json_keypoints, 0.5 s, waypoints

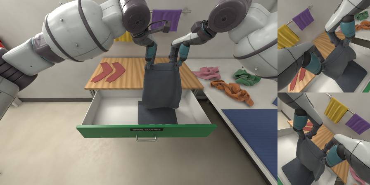R 699 -184 435, 0 5 -100, 94 35 1, 0, tips 24 49 153, 33 69 155, 6 64 153. L 698 -55 432, -2 -5 -100, -94 34 0, 0, tips 19 -53 151, 26 -68 154, 6 -68 154. Base. Head 0 42. Camera 237 0 672, 74 0 -67, 0 -100 0
{"right": {"points": [699.8, -189.6, 554.6, 689.9, -187.7, 434.6, 708.6, -180.6, 434.8], "thumb": [23.6, 48.6, 152.8], "index": [33.3, 68.6, 155.4], "middle": [5.5, 64.0, 153.5]}, "left": {"points": [700.6, -49.4, 552.2, 688.4, -52.0, 432.5, 707.2, -58.8, 432.4], "thumb": [18.7, -53.2, 150.9], "index": [26.2, -68.1, 154.5], "middle": [5.9, -68.3, 153.9]}, "base": [0.0, 0.0, 0.000], "head": [0.000, 0.734]}

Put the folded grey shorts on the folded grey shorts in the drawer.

{"right": {"points": [675.8, -188.9, 549.6, 665.5, -187.0, 429.7, 684.2, -179.9, 429.8], "thumb": [25.7, 79.6, 138.8], "index": [28.6, 45.2, 144.7], "middle": [6.5, 55.4, 148.8]}, "left": {"points": [675.3, -48.5, 547.4, 662.8, -51.0, 427.7, 681.6, -57.8, 427.5], "thumb": [25.1, -77.7, 139.9], "index": [28.6, -46.1, 144.6], "middle": [6.6, -59.0, 149.0]}}
